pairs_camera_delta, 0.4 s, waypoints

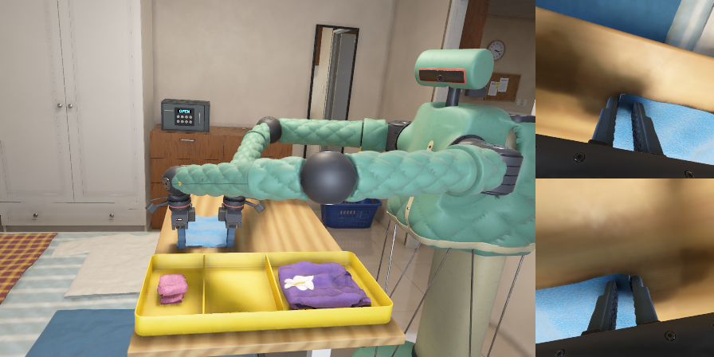R -122 204 1183, -12 94 31, 16 33 -93, 19. L -270 202 1151, -2 94 33, -18 -32 93, 19. Base. Camera 546, 7 -96 -28

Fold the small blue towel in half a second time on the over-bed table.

R: position x=+0 y=+1 z=+2 rotation rx=-0.1 ry=-0.1 rz=+0.0 grip=-5 | L: position x=-1 y=+0 z=+3 rotation rx=-0.1 ry=+0.0 rz=+0.0 grip=-5 | base forward=+0 left=+0 turn_left=+0.0
